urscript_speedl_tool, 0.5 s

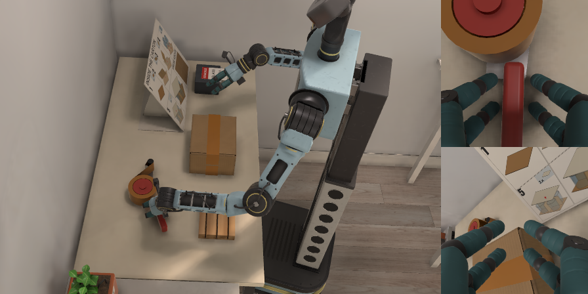R 48 1381 1461, -78 57 -26, 22 64 74, 20, tips 19 -18 131, 19 18 131, -19 18 131, -19 -18 131. L -140 1576 1019, -21 89 41, 93 4 38, 34, tips 18 25 131, 19 -26 131, -19 -25 131, -19 24 130. Base. Camera 1609, 4 77 64, 100 -6 0

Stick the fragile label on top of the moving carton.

speedl(in_tool([0.000, 0.042, -0.013, -0.08, 0.03, -0.35]), a=5) # right
rq_move(210) # right
set_thumb([0.000, 0.000, 0.000]) # right
set_index([0.000, 0.000, 0.000]) # right
set_middle([0.000, 0.000, 0.000]) # right
set_ring([0.000, 0.000, 0.000]) # right
speedl(in_tool([0.031, -0.001, -0.055, 0.01, 0.01, -0.01]), a=5) # left
rq_move(172) # left
set_thumb([0.000, 0.000, 0.000]) # left
set_index([0.000, 0.004, 0.000]) # left
set_middle([0.000, 0.002, 0.000]) # left
set_ring([0.000, 0.000, 0.002]) # left
set_base([0.000, 0.000, 0.000])
